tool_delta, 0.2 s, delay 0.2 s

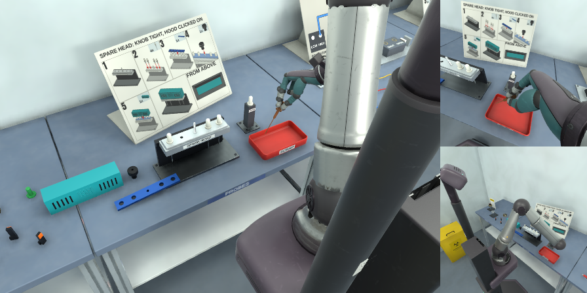R 187 632 803, -41 88 -24, -51 1 86, 1, tips 15 38 125, 24 50 126, 6 58 126, -10 43 56, -22 42 51. Base. Camera 1657, 1 71 70, 100 -1 0

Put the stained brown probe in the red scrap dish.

R483498521499503500499t502512496i499497499m500492497r500500499l500500500 B500500500
